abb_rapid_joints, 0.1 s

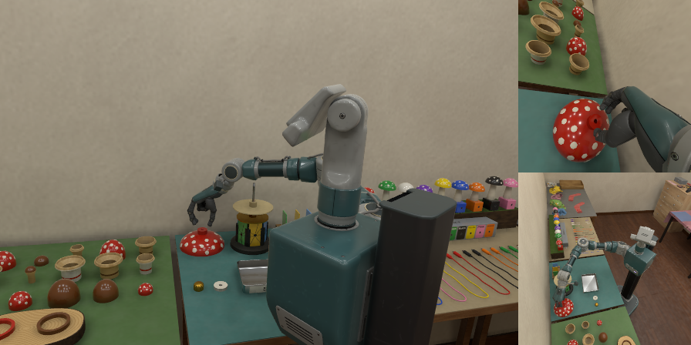R joints 99 43 -107 73 100 -45 -2, 697 -185 91, 0 0 -100, 87 50 1, 38, tips 15 21 125, 24 74 125, 6 74 125, -10 40 66, -22 39 59. Torso joints 593. Base. Camera -314 581 653, 67 -68 -29, -70 -71 5
MoveAbsJ [99.1,42.7,-106.6,72.8,100.4,-44.7,-2.0], vmax, fine, tool0;
g_MoveTo 37.9;
Set_thumb [15.2,21.3,124.5];
Set_index [23.9,74.0,125.4];
Set_middle [6.3,74.2,125.1];
Set_ring [-9.8,40.3,65.5];
Set_little [-21.5,39.1,59.2];
Set_torso [593.0];
Set_base [0.0,0.0,0.0];

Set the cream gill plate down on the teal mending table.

MoveAbsJ [105.3,46.8,-107.2,77.8,101.8,-49.1,-1.1], vmax, fine, tool0;
g_MoveTo 37.3;
Set_thumb [15.2,20.5,124.5];
Set_index [23.9,72.3,125.0];
Set_middle [6.3,73.9,125.2];
Set_ring [-9.9,40.5,65.6];
Set_little [-21.3,39.1,59.4];
Set_torso [592.1];
